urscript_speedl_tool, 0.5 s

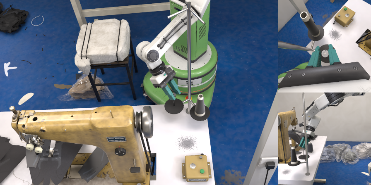R 14 1032 786, 43 82 -38, -66 0 -75, 26. Camera 1230, -10 78 61, 99 13 0

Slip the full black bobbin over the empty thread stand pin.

speedl(in_tool([0.020, -0.001, -0.031, 0.00, 0.00, 0.00]), a=5)
rq_move(184)
